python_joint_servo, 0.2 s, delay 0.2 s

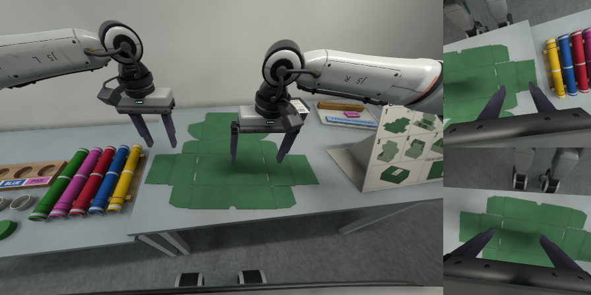R joints 97 33 -89 106 -82 93 -107, 423 -117 118, -1 0 -100, 2 100 0, 128. L joints 105 37 -97 94 -77 92 -127, 479 173 138, -2 0 -100, 5 100 0, 64. Torso joints 279. Base. Camera 149 -3 467, 68 -2 -74, -3 -100 0
right.servo_j([1.700, 0.585, -1.556, 1.843, -1.432, 1.631, -1.862])
right.gripper.move(0.128)
left.servo_j([1.832, 0.643, -1.700, 1.636, -1.343, 1.599, -2.213])
left.gripper.move(0.064)
torso.move(0.279)
base.move(0.000, 0.000, 0.000)

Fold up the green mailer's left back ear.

right.servo_j([1.596, 0.451, -1.611, 1.540, -1.543, 1.541, -2.020])
left.servo_j([1.690, 0.461, -1.763, 1.261, -1.407, 1.496, -2.463])
left.gripper.move(0.001)
